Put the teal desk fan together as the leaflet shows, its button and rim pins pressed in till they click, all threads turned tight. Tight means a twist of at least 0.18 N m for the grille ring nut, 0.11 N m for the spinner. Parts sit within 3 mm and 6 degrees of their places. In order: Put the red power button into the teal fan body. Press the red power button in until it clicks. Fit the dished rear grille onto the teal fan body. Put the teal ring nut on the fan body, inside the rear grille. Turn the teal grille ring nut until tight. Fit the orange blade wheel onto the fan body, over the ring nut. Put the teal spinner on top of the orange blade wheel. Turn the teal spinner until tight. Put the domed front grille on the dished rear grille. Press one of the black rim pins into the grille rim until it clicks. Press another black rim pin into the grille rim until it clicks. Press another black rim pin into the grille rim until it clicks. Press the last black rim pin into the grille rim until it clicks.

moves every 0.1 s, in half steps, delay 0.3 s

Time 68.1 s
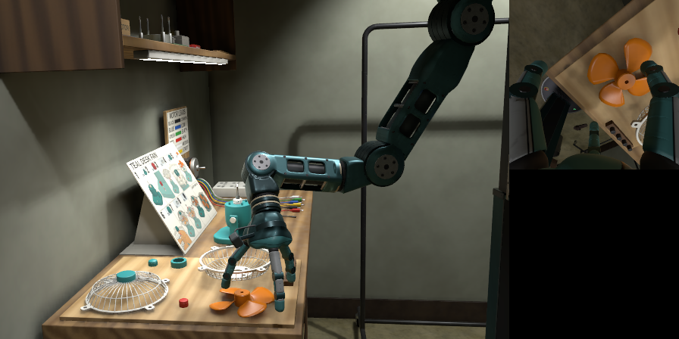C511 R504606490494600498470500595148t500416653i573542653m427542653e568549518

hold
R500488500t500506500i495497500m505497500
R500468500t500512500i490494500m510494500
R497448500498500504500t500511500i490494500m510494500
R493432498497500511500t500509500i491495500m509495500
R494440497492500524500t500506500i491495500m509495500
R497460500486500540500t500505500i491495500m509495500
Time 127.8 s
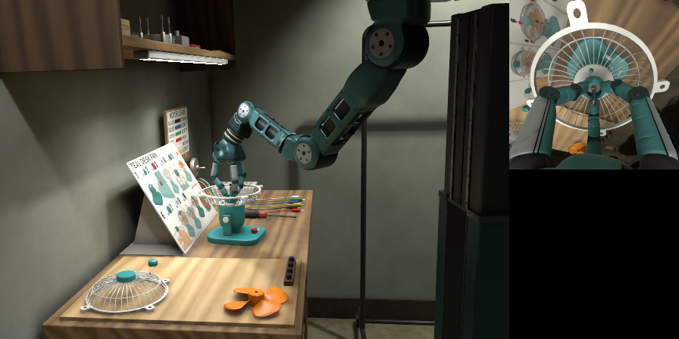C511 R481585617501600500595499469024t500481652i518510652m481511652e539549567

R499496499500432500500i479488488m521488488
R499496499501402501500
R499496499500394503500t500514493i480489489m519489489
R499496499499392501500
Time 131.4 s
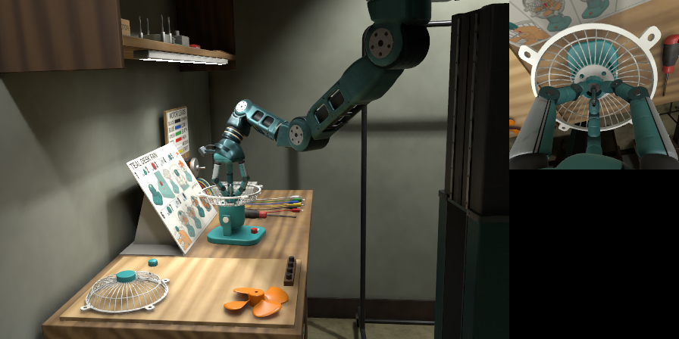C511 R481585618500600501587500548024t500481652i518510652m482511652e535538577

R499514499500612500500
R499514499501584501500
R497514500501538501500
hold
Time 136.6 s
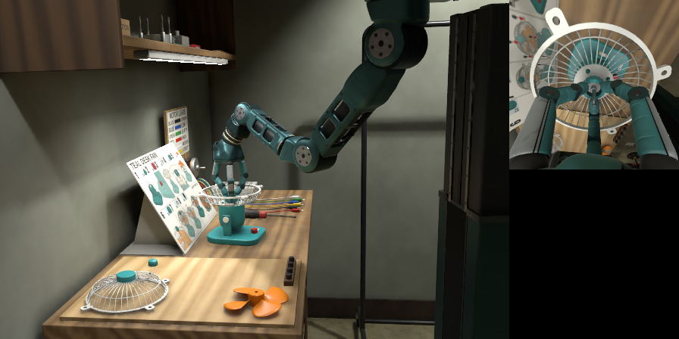C511 R481585617501600500591499458024t500481652i518510652m482511652e539550565

R500500500499392501500i481489490m518489490
R500500500499392501500t500513494i482489490
R499500499499400501500
R499508499499440501500
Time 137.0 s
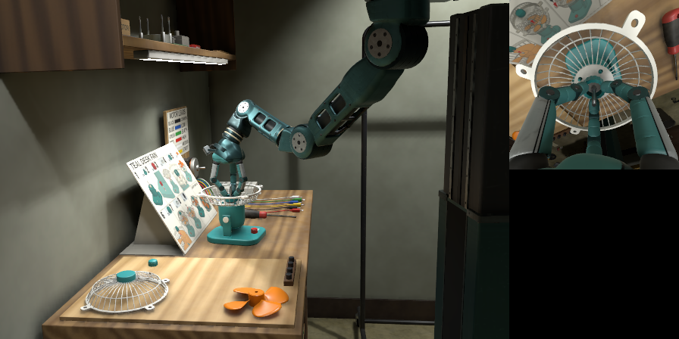C511 R481585617501600501590499544024t500481652i518510652m482511652e537543573

R499514499500486500500
R499516499501542499500m517490491
R499518499499586499500
R499518499497606500500
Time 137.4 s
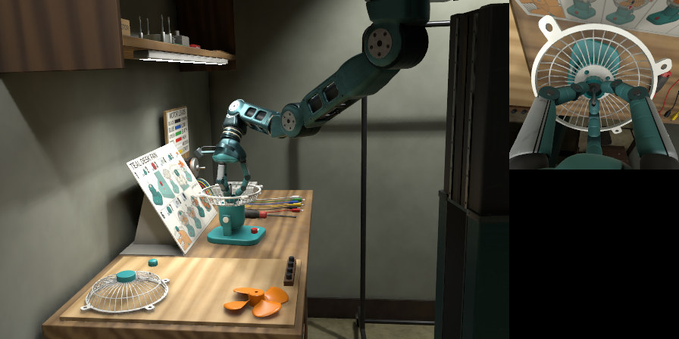C511 R481585618500600500551500586024t500481652i518510652m482511652e531530581

R499518499500610500500m518490490
R499518499500612500500
R499518499500612500500
R499518499500612500500
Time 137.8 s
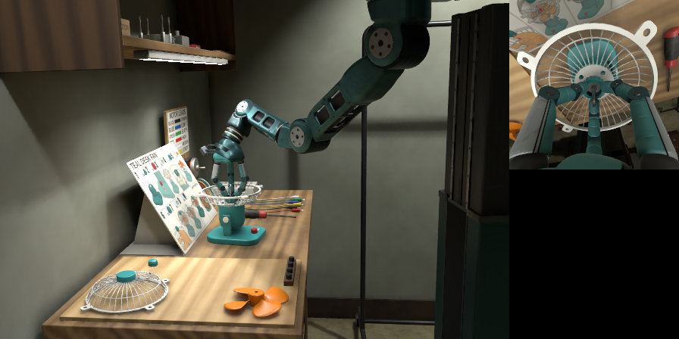C511 R481585617500600500591500541024t500481652i518510652m482511652e536540576

R499516499501606501500
R497516500501566501500
R497516500500524500500
Rt500514493i481489489m519489489
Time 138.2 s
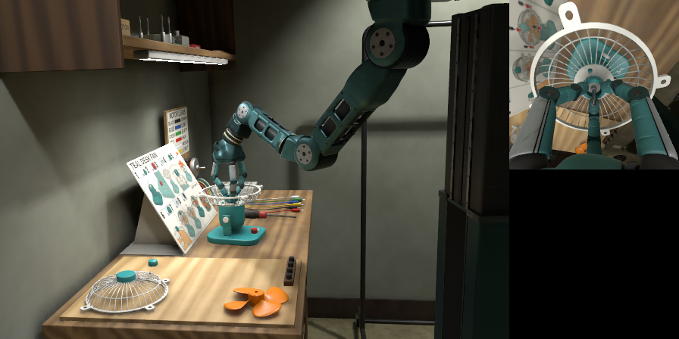C511 R481586617501600500592499462024t500481652i518510652m482511652e539549566

hold
R497514500
R497506500t500515492i479488488m520488488
R497498500499492501500t500516492m521488488
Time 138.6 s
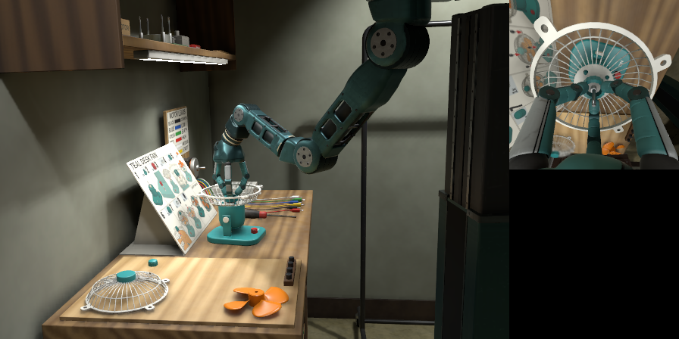C511 R481586617501600500583500445024t500481652i518510652m481511652e538551564

R499496499499458501500
R499496499501420501500i478487487
R499496499501402501500
R500496500499398501500
R500498500499396501500t500515493i479488488
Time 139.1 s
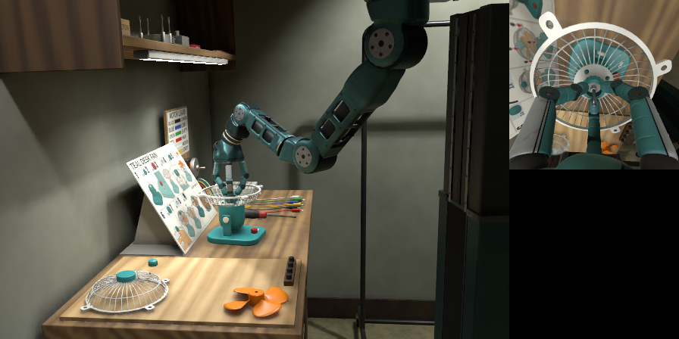C511 R481585617501600499590499457024t500481652i518510652m482511652e539550565

R499498499499396501500
R499498499499396501500i480488489m520489489
R499498499499404501500
R499504499499442501500
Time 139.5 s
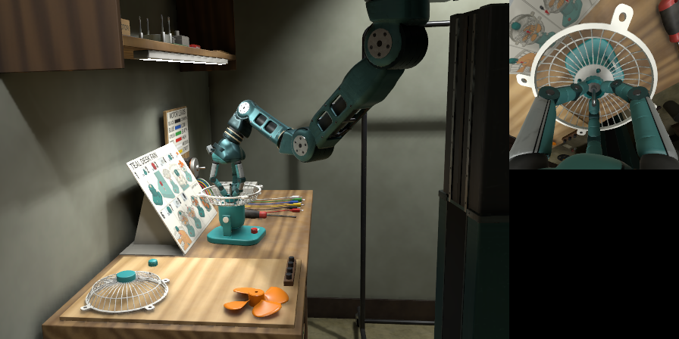C511 R481585617501600500595499532024t500481652i518510652m482511652e537543573

R499512499500488500500t500514494i481489490m518489490
R499514499500540500500t500513494i482490490
R499516499500582500500m517490491
R499516499499602499500t500512494i483490491
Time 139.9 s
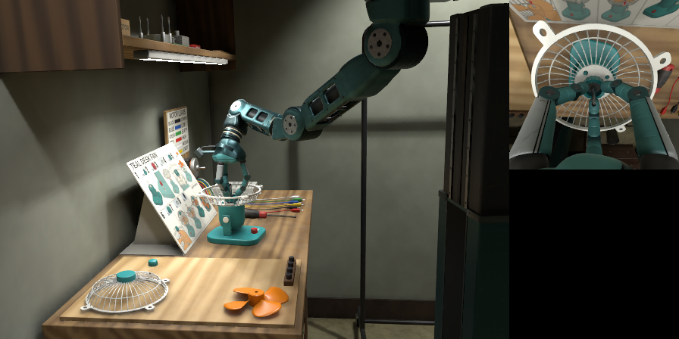C511 R481585618500600500557500582024t500481652i518510652m482511652e532531580

R499516499499608499500m516491491
R499516499500608500500
R499514499500608500500t500513494i482490490m518490490
R499514499500608500500t500515493i480488489m520489489
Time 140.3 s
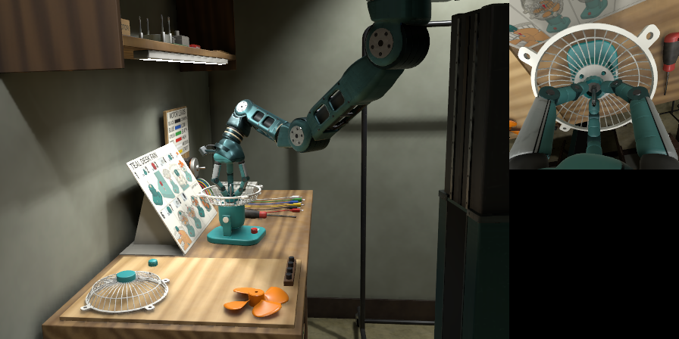C511 R481585617500600500588499547024t500481652i518510652m482511652e536540575

R499512499501600501500i479488488m521488489
R499506499501562501500
R497500500501514501500
R497498500499462501500m520489489
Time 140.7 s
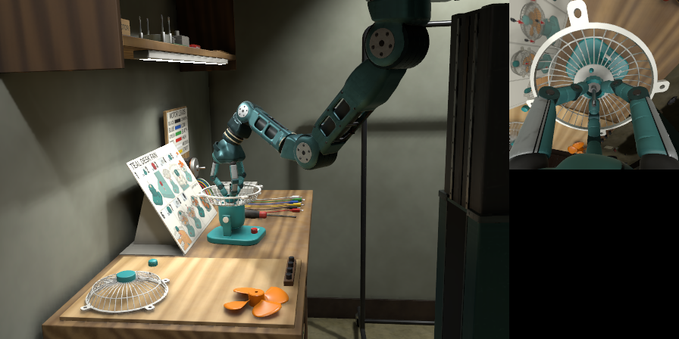C511 R481585617501600500595499469024t500481652i518510652m482511652e539549566

R499498499499422501500t500514493i481489489m519489489
R499498499501402501500t500513494i482489490m518490490
R499498499501396501500i482490490
R499498499499396501500i483490491m517490491
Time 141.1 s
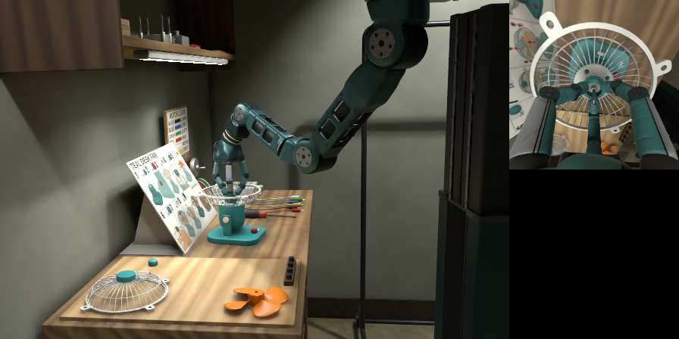C511 R481585617501600499590499457024t500481652i518510652m482511652e539550565

R500498500499396501500t500512494m516491491
R500498500499396501500
R499500499500404500500t500512495
R499506499500442500500
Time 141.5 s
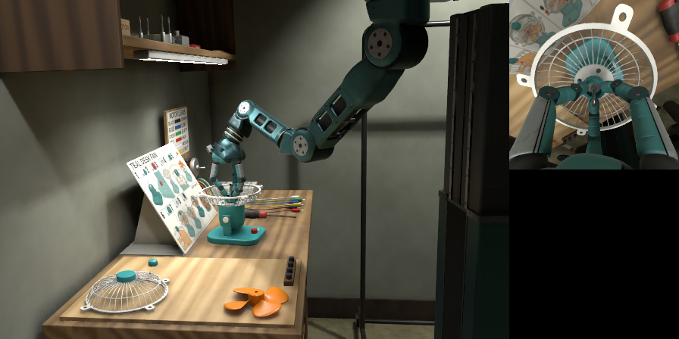C511 R481585617501600500595499532024t500481652i518510652m482511652e537543573

R499512499499488501500
R499516499500540500500
R499516499500582500500t500511495i484491492m515491492
R499516499500602500500
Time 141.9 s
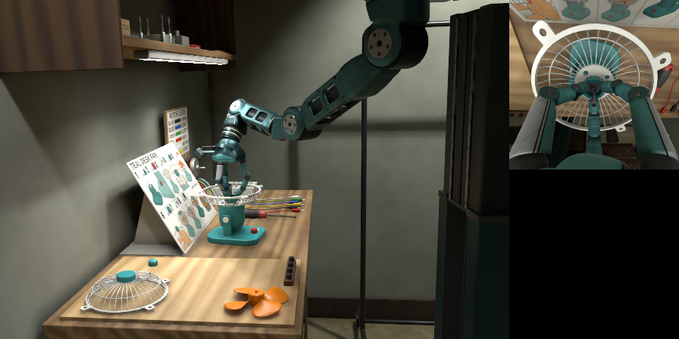C511 R481585617501600501559499581024t500481652i518510652m482511652e532531580

R499516499499608499500
R499516499500608500500
R499516499500608500500
R499516499500608500500t500512494i483490491m516491491
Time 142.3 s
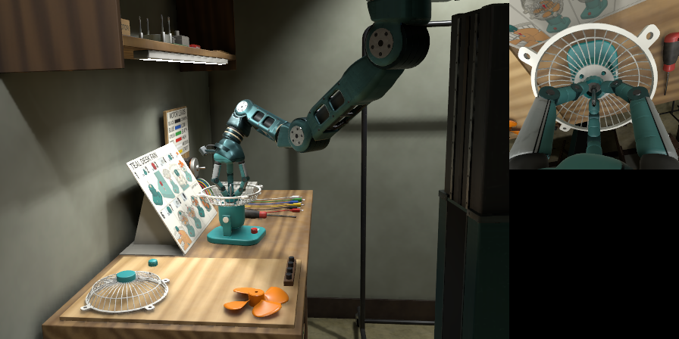C511 R481585617500600501584500555024t500481652i518510652m482511652e536541575

R499514499501600501500
R499508499501562501500
R497500500499514501500t500514494i481489490m519489490
R497498500499462501500t500515493i480488488m520488489
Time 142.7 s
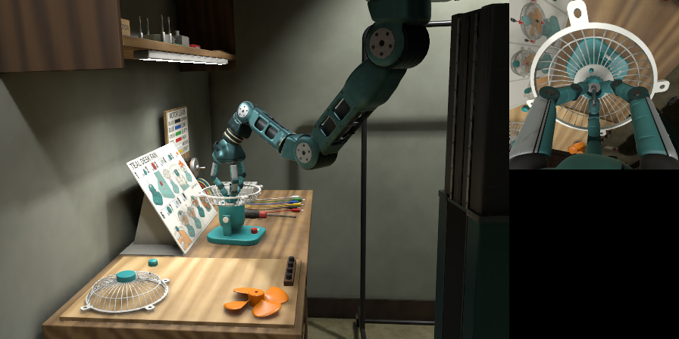C511 R481585617501600500595499469024t500481652i518510652m482511652e539549566

R499498499501420501500
R499498499501402501500t500514493i481489489m519489489
R499498499499398501500t500513494i482489490m518490490
R500498500499396501500
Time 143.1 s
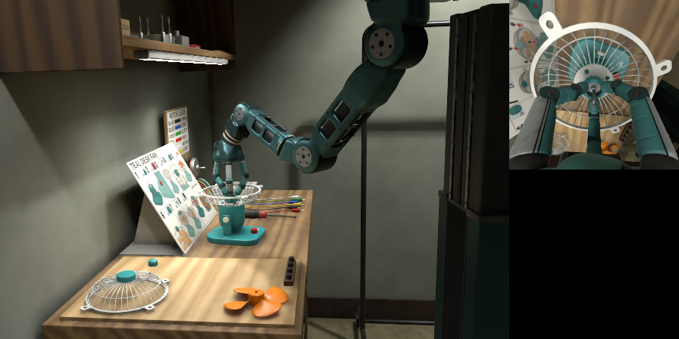C511 R481585617501600499590499457024t500481652i518510652m482511652e539550565

R499500499499396501500
R499500499500396500500t500512494i483490491m517490491
R499500499500404500500
R499506499499442501500m516491491
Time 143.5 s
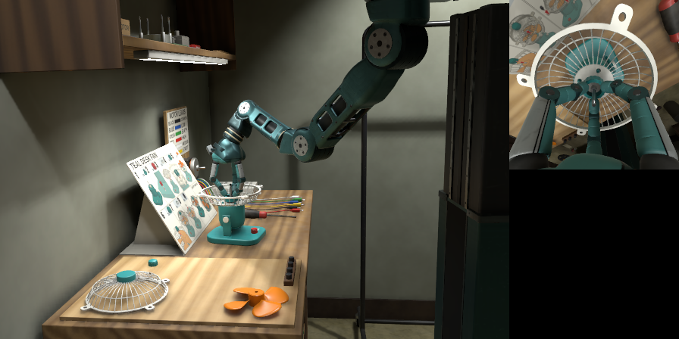C511 R481585617501600500595499532024t500481652i518510652m482511652e537543573

R499514499499488501500
R499516499500540500500
R499516499499582499500t500513494i482489490m518490491
R499516499499602499500t500515493i480488489m520489489
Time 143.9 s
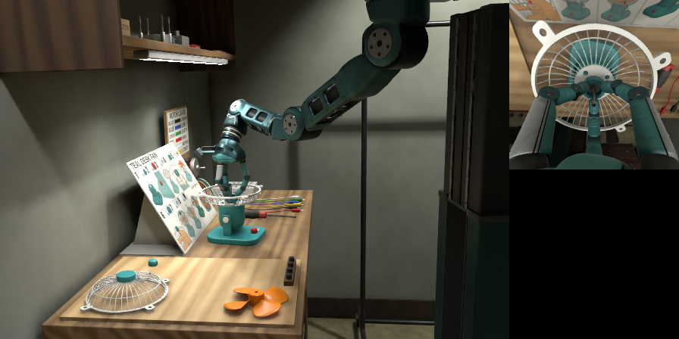C511 R481585618500600500557500582024t500481652i518510652m482511652e532531580

R499516499500606500500i479488488m521488489
R499516499499608501500
R499516499499608501500
R499516499500608500500m520488489
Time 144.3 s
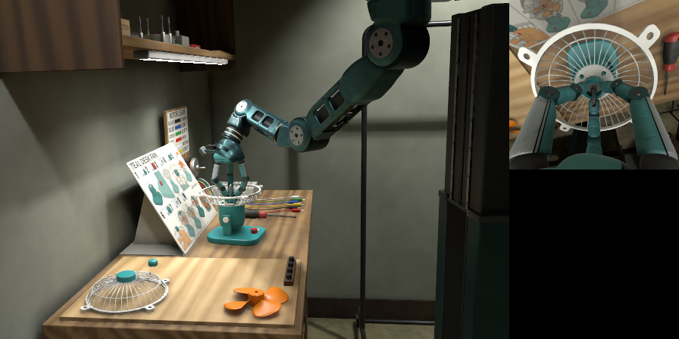C511 R481585617501600501588499547024t500481652i518510652m481511652e536540575

R499516499501602501500i480489489
R497516500501564501500t500514493m519489489
hold
Rm519489490
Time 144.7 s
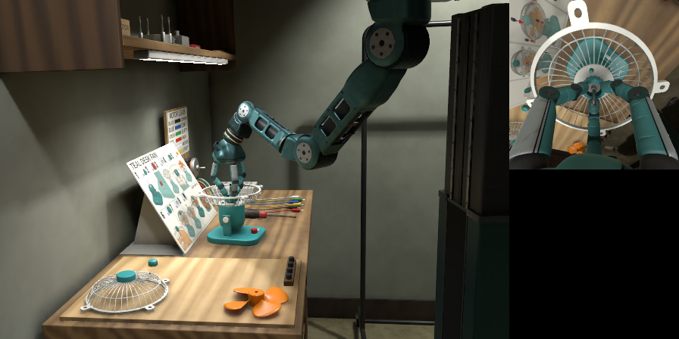C511 R481585617501600500595499470024t500481652i518510652m482511652e539549566

Rm519489489
R497514500t500515493m520488489
R497506500
R497500500499492501500
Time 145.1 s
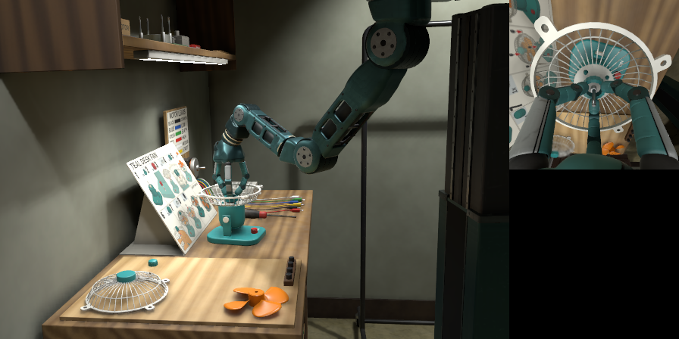C511 R481586617501600500584500445024t500481652i518510652m481511652e538551564

R499498499499454501500
R499498499501412501500
R499498499501392501500t500514494i481489490m518489490
R500498500499388501500
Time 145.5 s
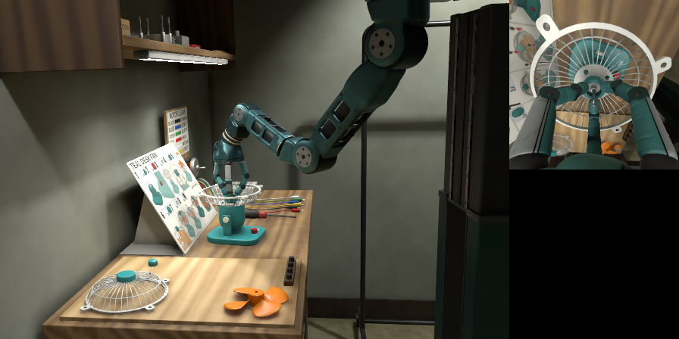C511 R481585617501600499588499452024t500481652i518510652m482511652e538550564

R500498500499386501500t500513494i483490490m517490491
R500498500499386501500t500511495i484491492m515491492
R500498500500386500500t500509496i486492493m513492493
R499500499500394500500t500508496i488493494m512493494
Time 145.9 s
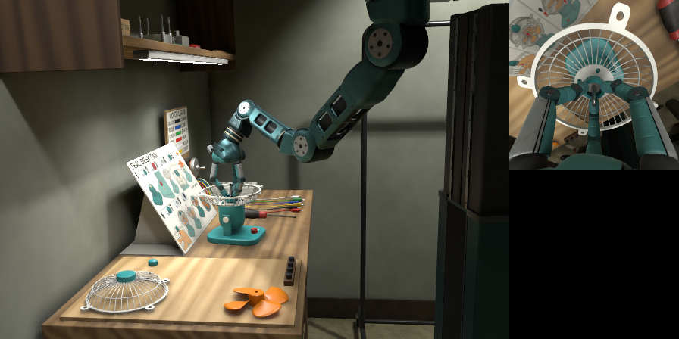C511 R481585617501600500595499530024t500481652i518510653m482511653e538545571

R499506499499436501500m511494495
R499512499499488501500t500507497i489494495
R499514499500544500500
R500516500499590499500t500508496i488493494m512493494
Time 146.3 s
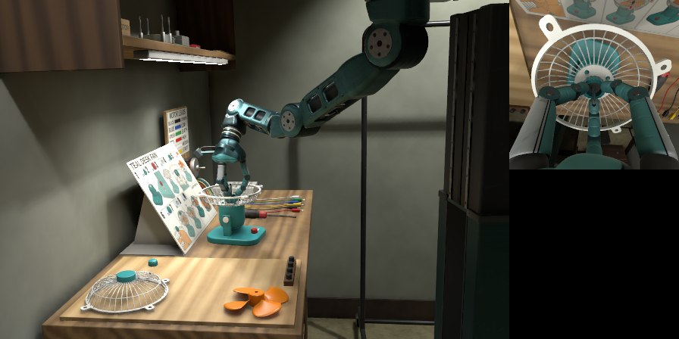C511 R481585617500600501551499586024t500481652i518510653m482511652e531530581

R500516500499612499500
R499516499500616500500
R499516499500618500500t500511495i485491492m515491492
R499516499499618501500t500514493i481489489m519489489
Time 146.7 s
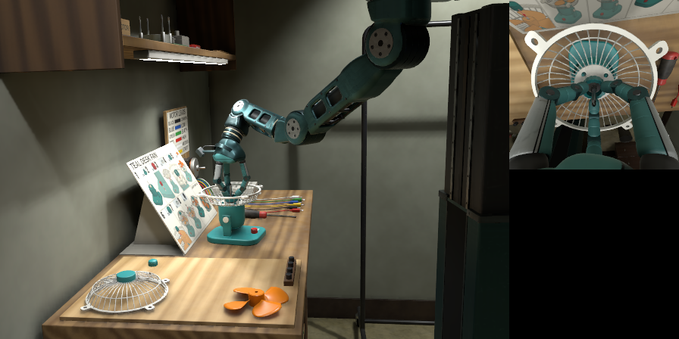C511 R481585617500600500577499564024t500481652i518510652m482511652e533535579

R499516499500618503500t500516493i479488488m521488488
R499514499501610501500t500516492i478487487
R499506499501568501500m522487487
R497500500500516500500m521488487
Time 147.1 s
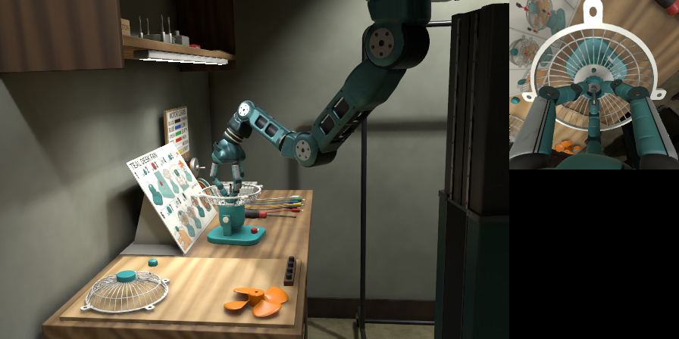C511 R481585617501600500600499493024t500481652i518510652m481511652e539547569

R499498499500458500500i479488488m521488488
R499498499500412503500
R500498500500392503500t500515493i480488488m520488489
R500498500500386500500
